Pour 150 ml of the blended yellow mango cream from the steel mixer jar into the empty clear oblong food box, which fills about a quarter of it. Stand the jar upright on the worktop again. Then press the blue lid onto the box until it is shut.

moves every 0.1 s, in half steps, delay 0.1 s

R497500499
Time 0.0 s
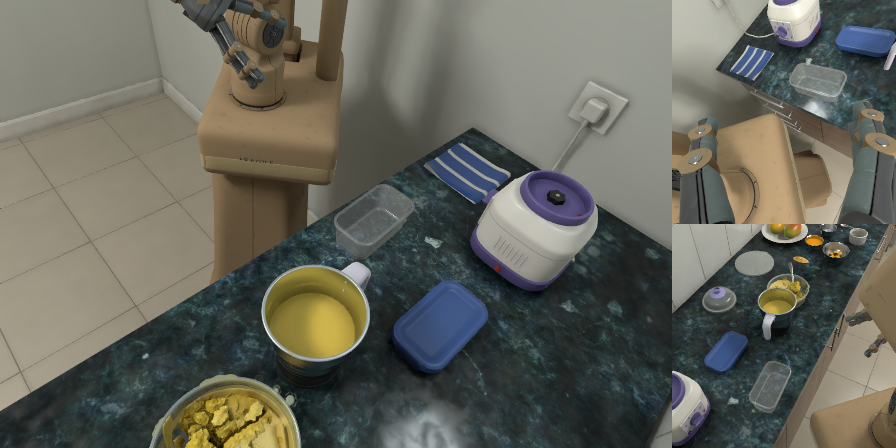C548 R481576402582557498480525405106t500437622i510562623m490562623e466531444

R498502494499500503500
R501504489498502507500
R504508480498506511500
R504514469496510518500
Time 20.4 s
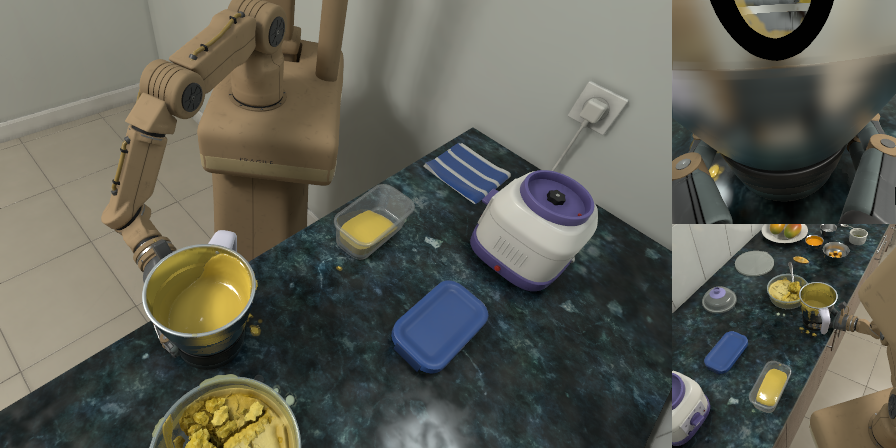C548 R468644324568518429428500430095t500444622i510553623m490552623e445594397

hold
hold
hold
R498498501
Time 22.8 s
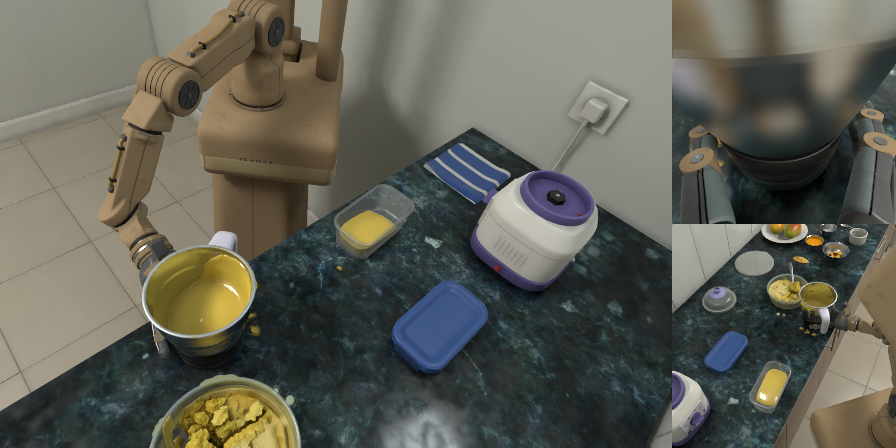C548 R465643326568522430428500431106t500436622i510563623m490562623e443592398

R441474526516500518500
R439460527522500520500
R444446527520500521500
R451436525514500516500
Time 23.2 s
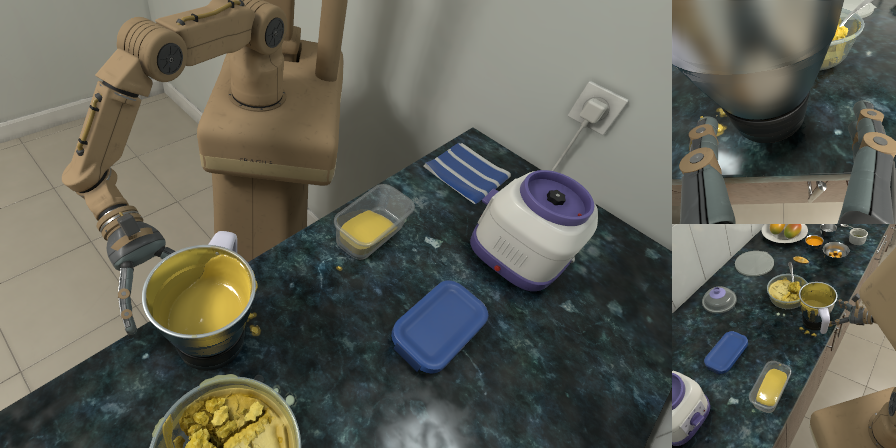C548 R452635332563541434428500431106t500436622i510563623m490562623e439577402

R464426525506500513500
R474420530499500511500
R486418532493502511500
R498416530487502511500
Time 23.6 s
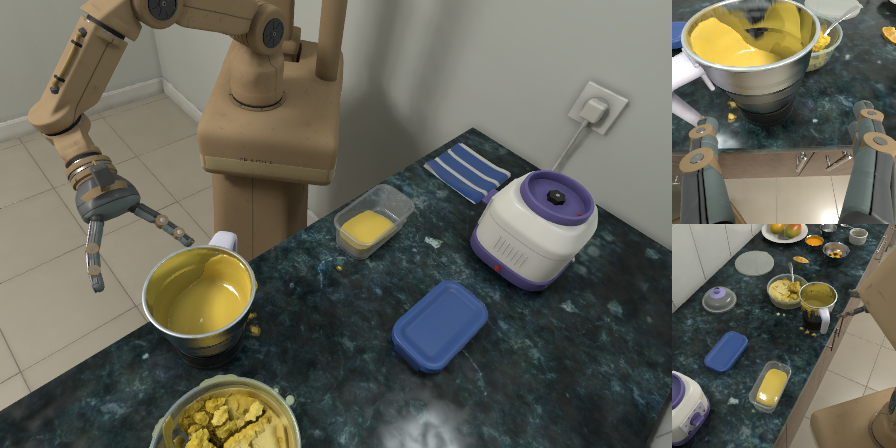C548 R446619339558547433427493432106t500436622i510563623m490562623e439560409

R517418520481502513500
R536424507478502516500
R553436488478502516500
R566450471479504518500
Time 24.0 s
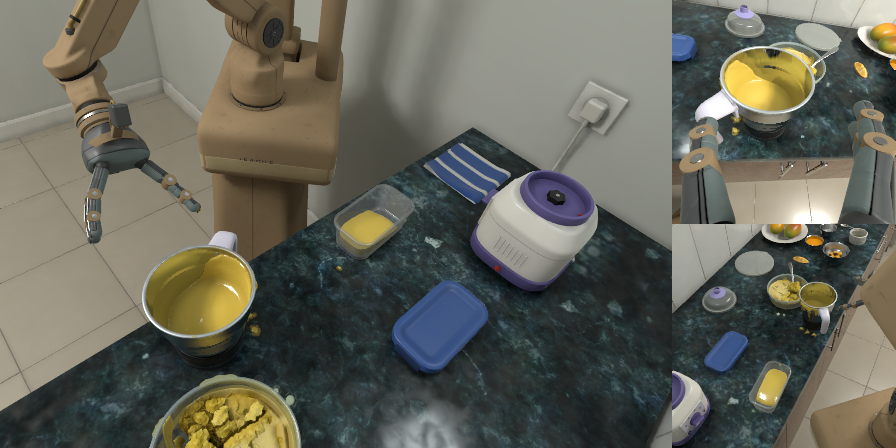C548 R453602340551543425427475436106t500436622i510563623m490562623e448546417

R573466459480506517500
R574480450482506516500
R574494445487506517500
R576504445489508518500
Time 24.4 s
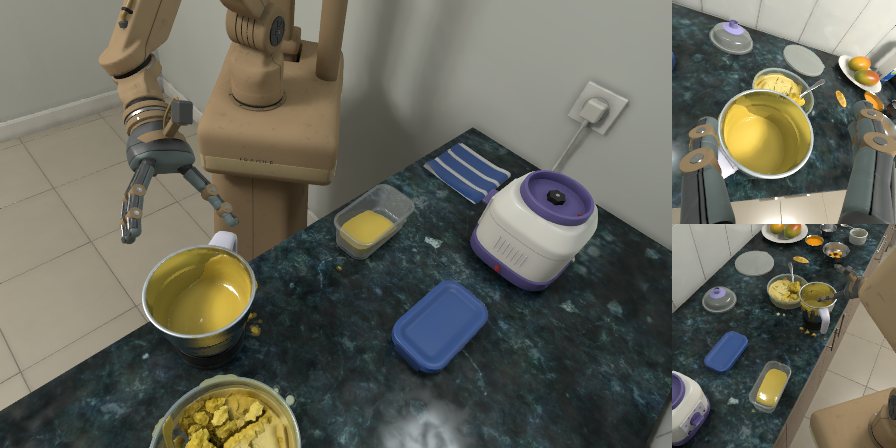C548 R469597330542540418429457444106t500436622i510563623m490562623e459542416

R578514449494506519500
R580524454499506517500
R580532461503504516500
R581538466506504517500
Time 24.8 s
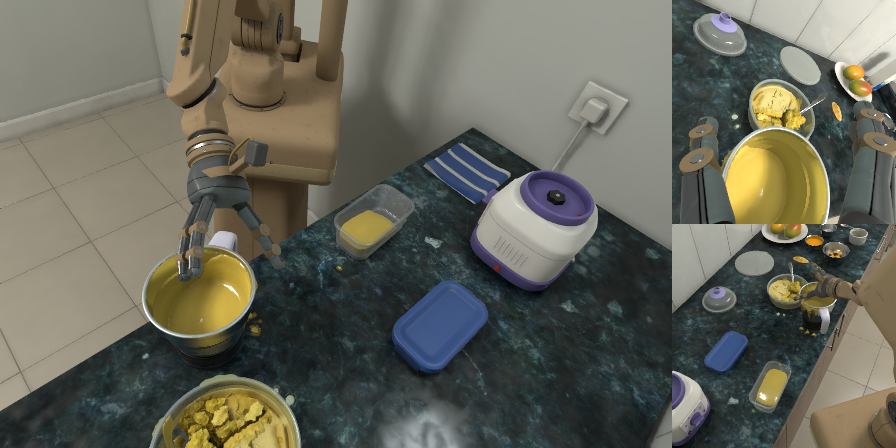C548 R487602320532544416434447447106t500436622i510563623m490562623e469545410

R582540474508502516500
R582544481511498513500
R580546488513496513500
R580548494513494513500
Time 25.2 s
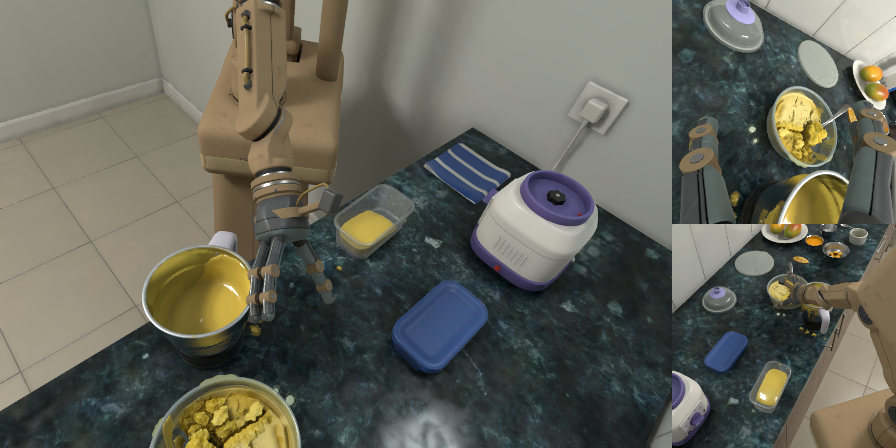C548 R505611316527553420440444443106t500436622i510563623m490562623e480552405

R568538500510494509500
R543524502508494506500
R528518503505494503500
R522516503503496501500
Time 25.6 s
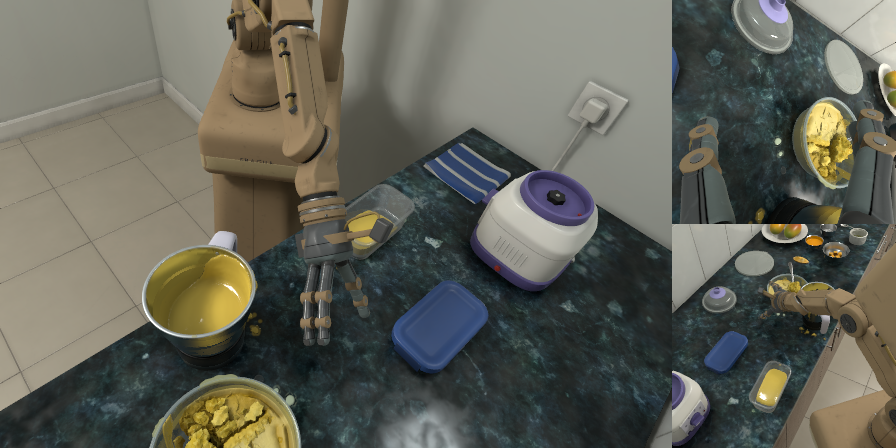C548 R516618316527560424446444437106t500436622i510563623m490562623e486557403

R522514503503496501500
R516508503503498501500
R505504503
hold
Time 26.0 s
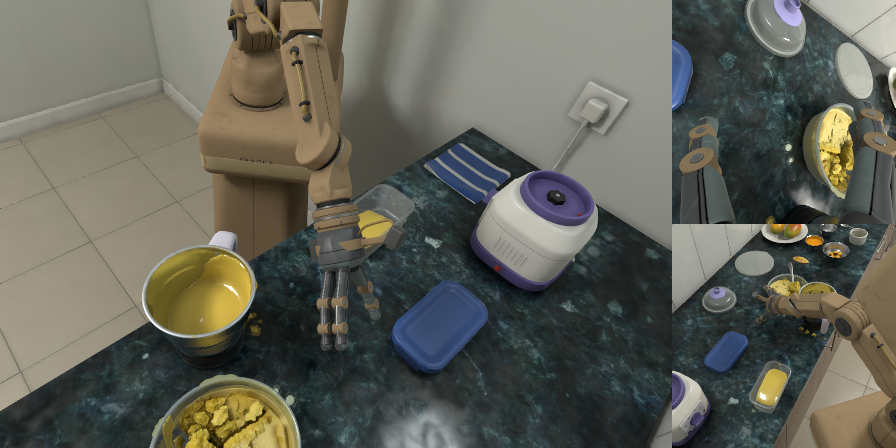C548 R520620316527561426447445435106t500436622i510563623m490562623e488559402

hold
hold
hold
hold
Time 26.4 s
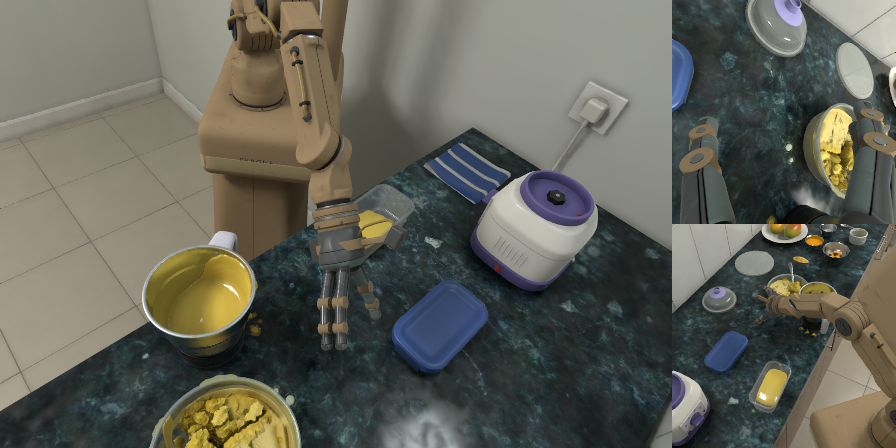C548 R520620316527561426447445435106t500436622i510563623m490562623e488559402

hold
R497500499
hold
hold
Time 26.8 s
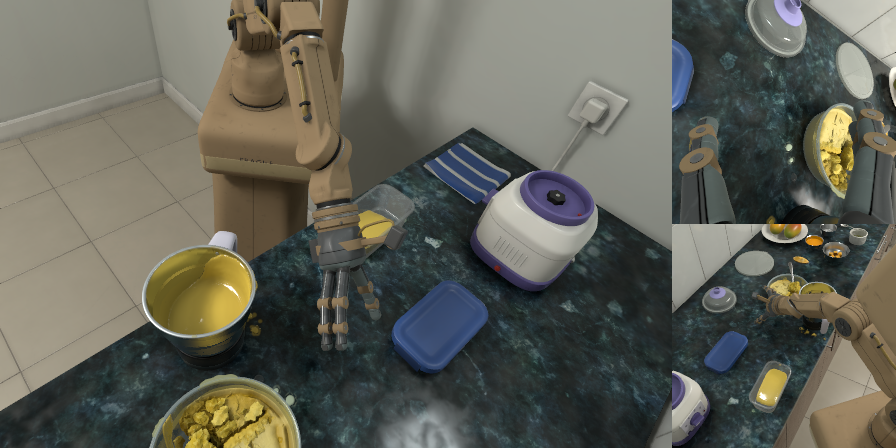C548 R520620316527561426447445435106t500436622i510563623m490562623e488559402

R508500499501498502500
R525504500503494503500
R547510501506490504500
R564516502509484503500
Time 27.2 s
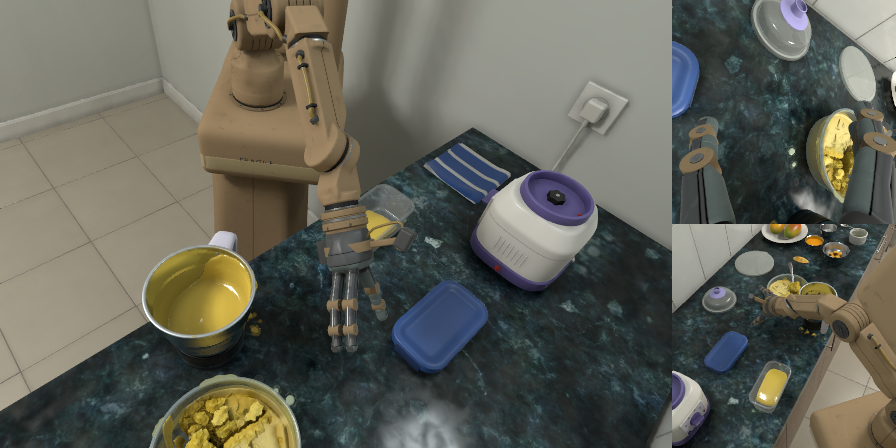C548 R526621316528563428451445433106t500436622i510563623m490562623e491562401

R569524504511478502500
R565528505509476501500
R547526503506482498500
R528522501503488497500
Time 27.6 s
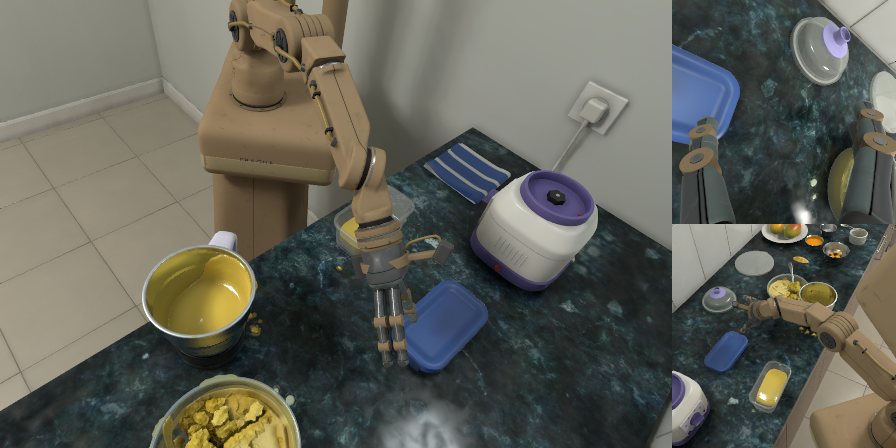C548 R540627317538568437462449423106t500436622i510563623m490562623e495573399

R511512501
R500502500500496500500
R496500501500498500500
hold
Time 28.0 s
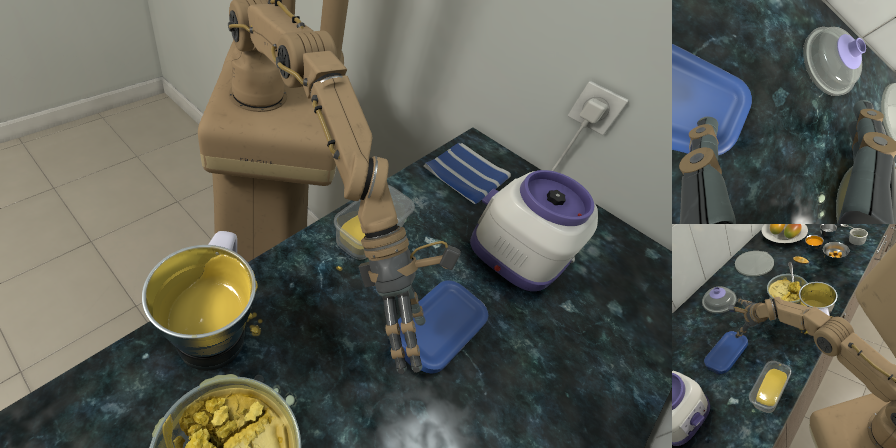C548 R541629317540568439465450421106t500436622i510563623m490562623e495576398

hold
R496508499
R496518499
R494530500
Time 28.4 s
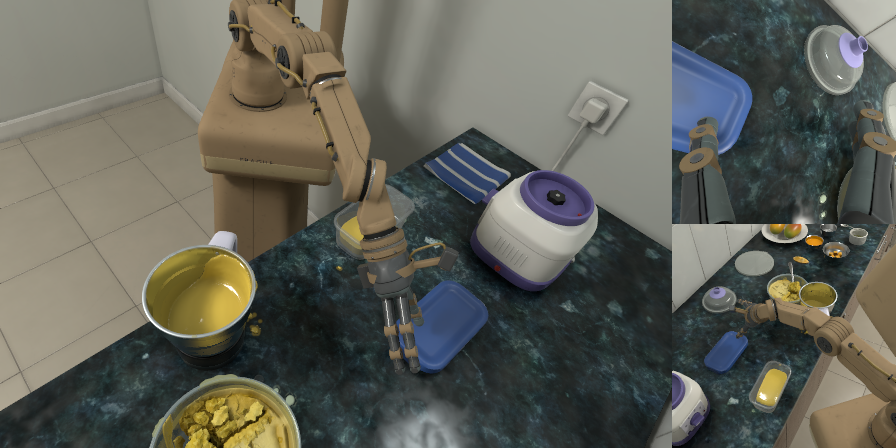C548 R541631317540568439464450421106t500436622i510563623m490562623e495577398

R492536503
R488526502
R483514499
R470506493503498501500
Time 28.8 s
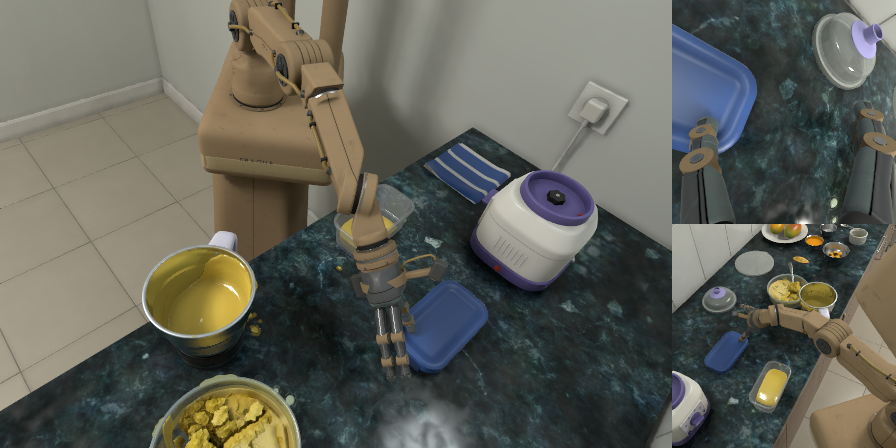C548 R539636317540568439464450421106t500436622i510563623m490562623e495578397

R458504489504496505500
R450502483504496507500
R444502483504496507500t500501500
R443500488506496506500
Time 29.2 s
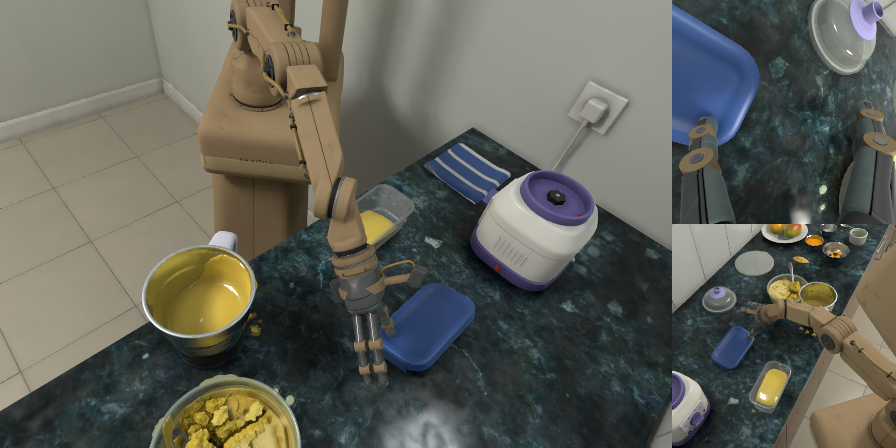C548 R529637314539572442469451418106t500436622i510563623m490562623e489580395

R444500491506494506500
R446500501504494507500
R445502512505494509500
R451500523507496508500
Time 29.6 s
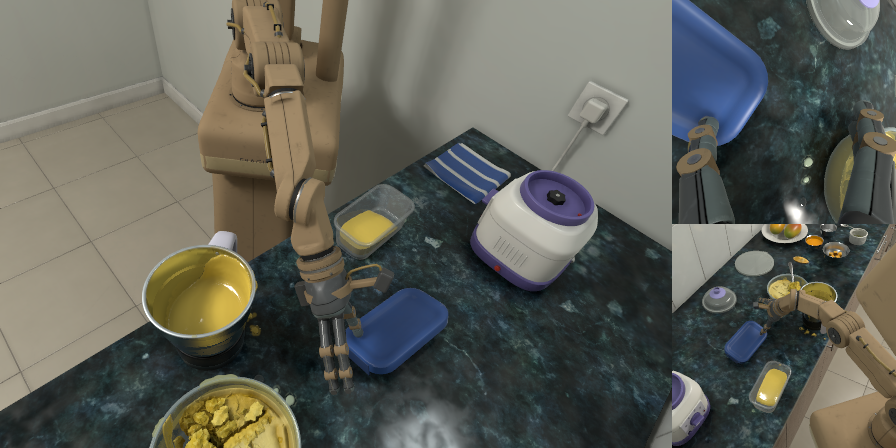C548 R517637315538576447475454415106t500437622i510563623m490562623e484577394

R456500532506496506500
R461500541506494506500
R465502546507494508500
R470502548507494508500
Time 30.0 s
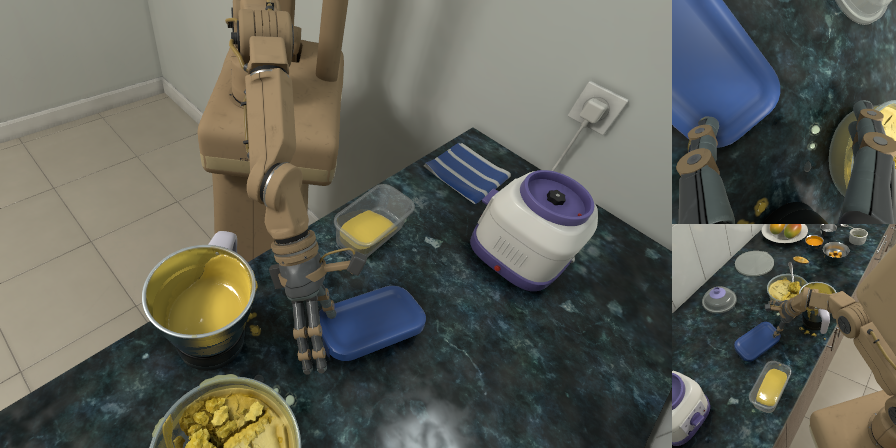C548 R509637323536580452481456412106t500437622i510563623m490562623e480567396

R470502550506496506500
R470502550506496506500
R470502548506494506500
R472502548507494508500
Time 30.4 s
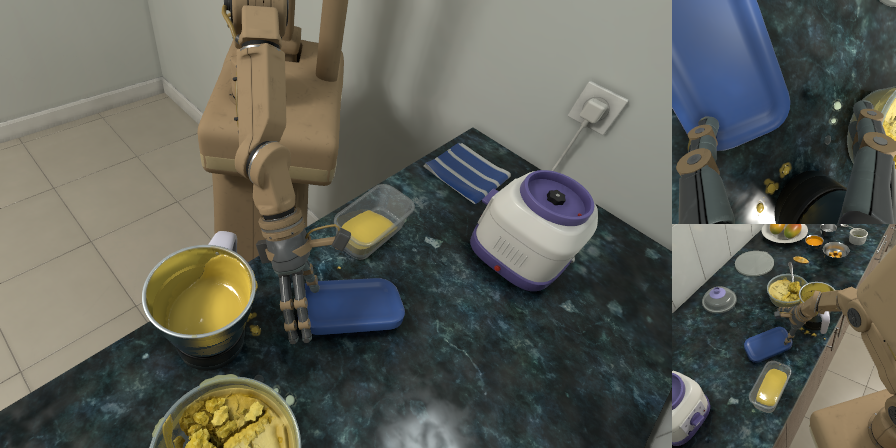C548 R503638334533584457486459410106t500437622i510563623m490562623e478558400

R475500544508494506500
R486492534514496504500
R501486523522498501500
R522484514529498499500
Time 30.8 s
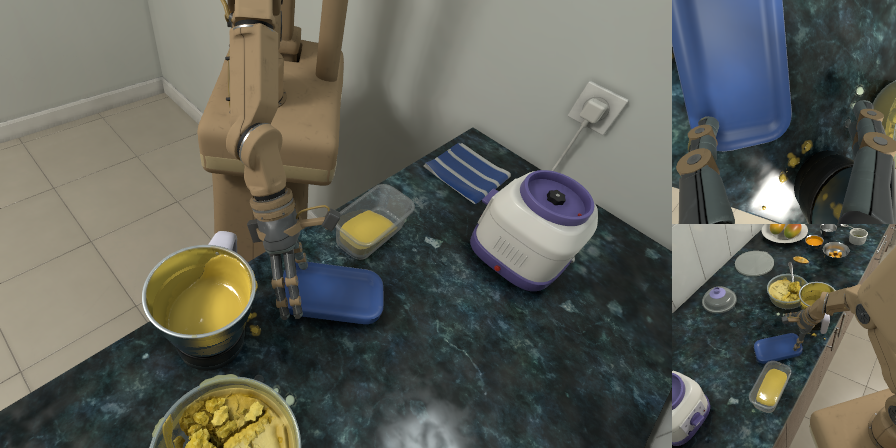C548 R501636341532589466490468406106t500437622i510563623m490562623e477554403

R535488509535498497500
R545492508535500497500
R550496511531500498500
R544500511525500498500
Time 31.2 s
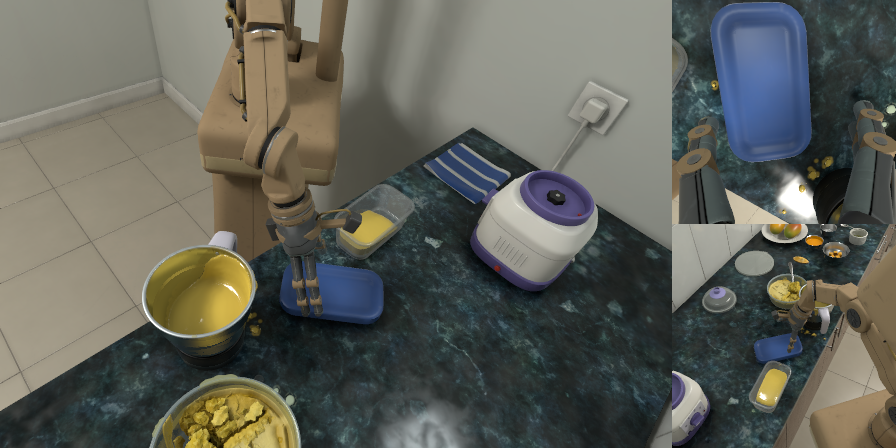C548 R510634344534594489490492401106t500437622i510563623m490562623e481562399

R532500508516500497500
R516500505508500497500
hold
hold
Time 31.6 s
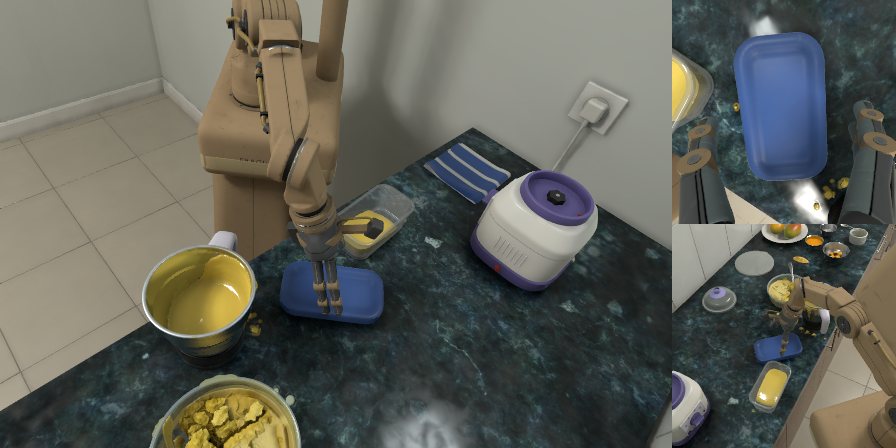C548 R515634345534594496490500401106t500437622i510563623m490562623e483566397

hold
R498514501500498500500
R497532503500494500500
R497544503500494500500
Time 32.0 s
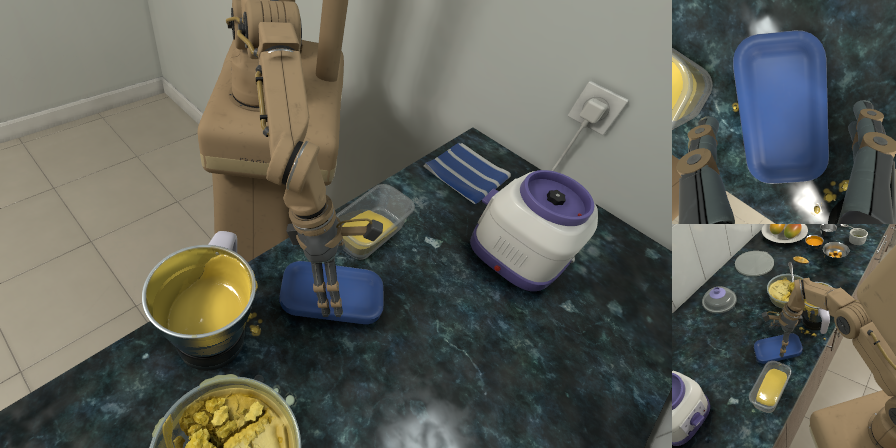C548 R515638346535594497492500400106t500437622i510563623m490562623e483567396

R496548501499496498500
R498538501
R498524501500498500500
R498510501
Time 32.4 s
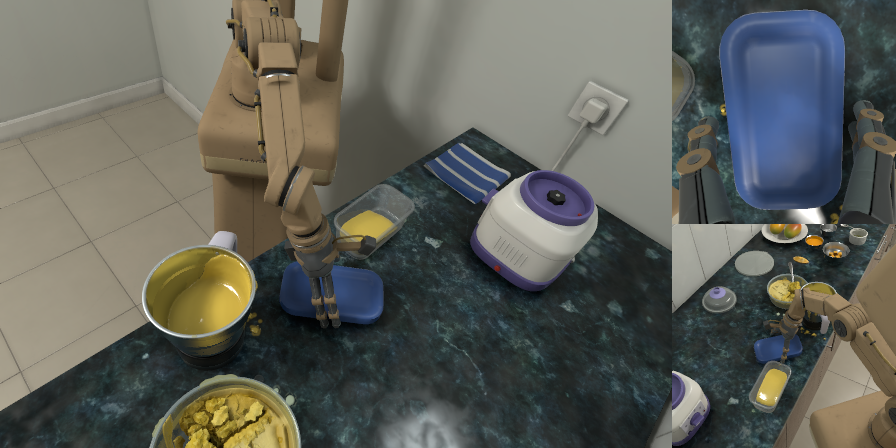C548 R515646346535594498494500400106t500437622i510563623m490562623e483572395

hold
hold
hold
hold
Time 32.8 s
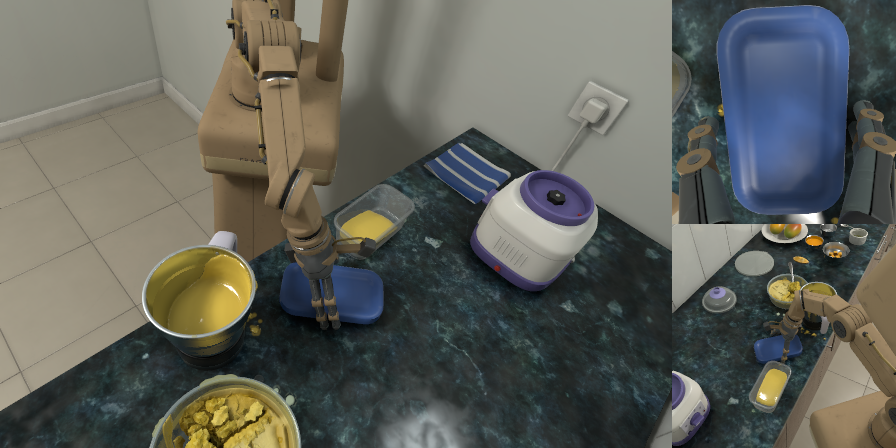C548 R515646346535594498495500400106t500437622i510563623m490562623e483572395

hold
Rt500502500i500498500m500498500
Rt500505500i500495500m500495500
Rt500505500m500495500
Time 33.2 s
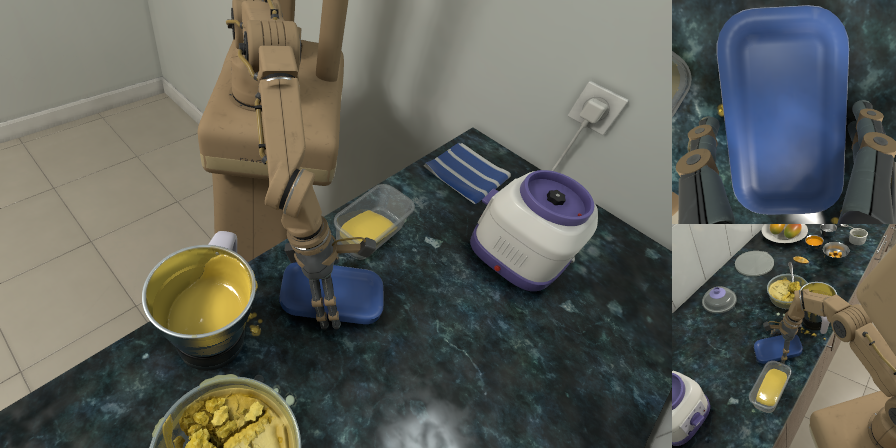C548 R515646346535594498495500400106t500439622i510560624m490560623e483572395

Rt500504500i500496500m500495500
Rt500504500i500496500m500495500
Rm500495500
Rt500503500i500497500m500495500
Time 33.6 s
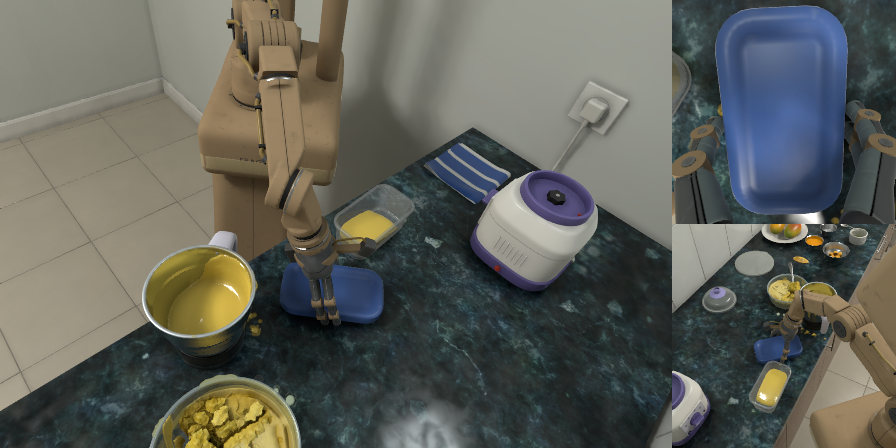C548 R515646346535594498495500400096t500444622i510555624m490554623e483572395

Rt500498500i500497499m500501500
Ri500497499
Rt500503501i500499500m500497501
Rt500518503i500491502m500486502
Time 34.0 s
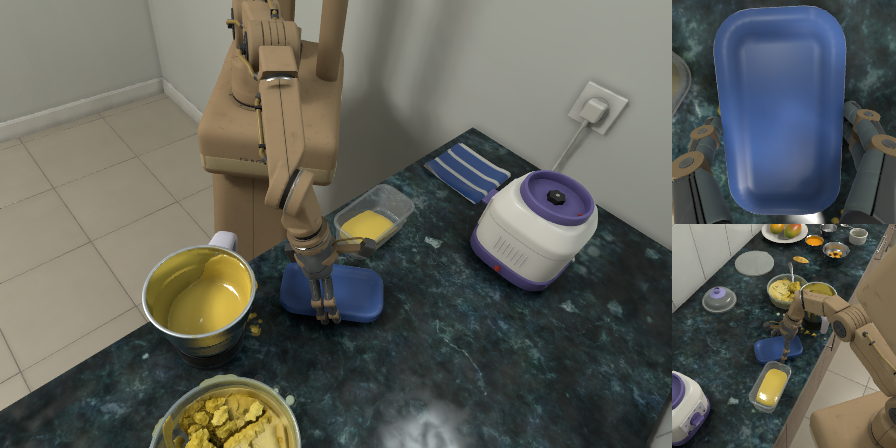C548 R515646346535594498495500400097t500442622i510553623m490554623e483572395

Rt500531502i500481503m500477502
Rt500535500i500474502m500472501
R498490501
R498478501t500533499i500473501m500471500
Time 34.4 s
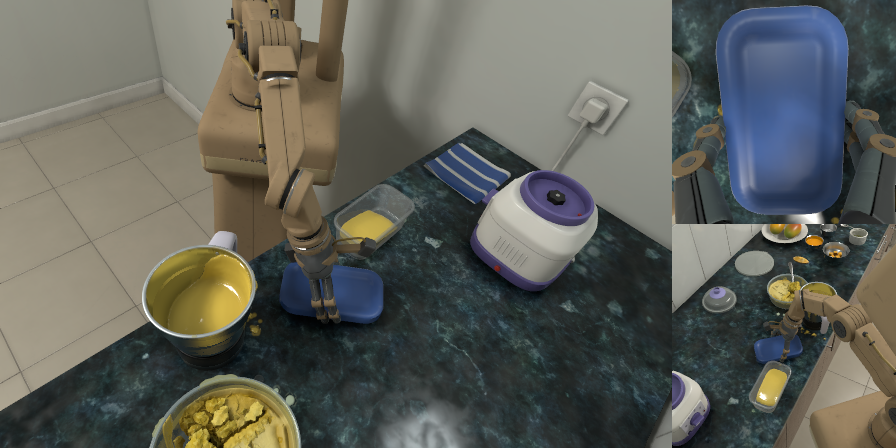C548 R515645346535594498495500400091t500447623i510553624m490552624e483572395

R498460501500498500500
R499444503500494500500
R502440506500486500500
R503442509500478500500
